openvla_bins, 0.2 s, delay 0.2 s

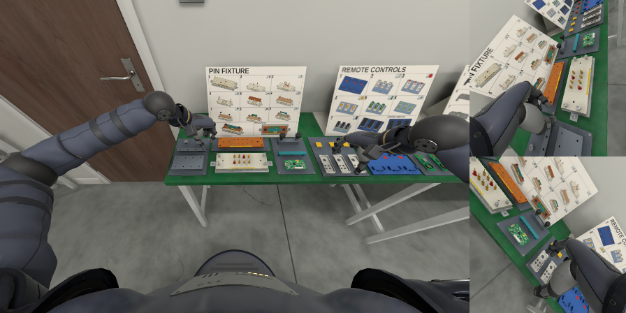R 362 12 506, 14 63 76, -27 -72 64, 74, tips 15 2 125, 23 91 125, 7 91 125, -10 40 66, -22 39 59. L -101 -53 582, 0 61 79, -73 53 -42, 9, tips 15 -30 124, 15 -64 125, 7 -43 74, -10 -40 66, -21 -39 59. Base. Head 0 52. Camera 1348, 0 -62 -79

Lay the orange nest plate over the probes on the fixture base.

108 129 126 130 114 124 196 128 128 128 128 128 128 128 128 128 128 128 128 128 128 128 128 128 128 128 128 128 24 128 128 128 128 128 128 128 128 128 128 128 128 128 128 128 128 128 128 128 128
